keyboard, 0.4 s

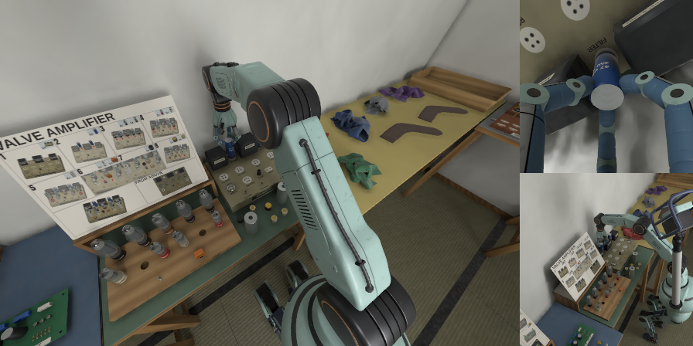R -132 473 576, 0 100 1, -87 0 50, 27, tips 0 -21 145, 20 11 145, -18 11 145. Base. Camera 629, 0 77 64, 100 0 0

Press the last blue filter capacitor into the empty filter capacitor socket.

> f10 x2
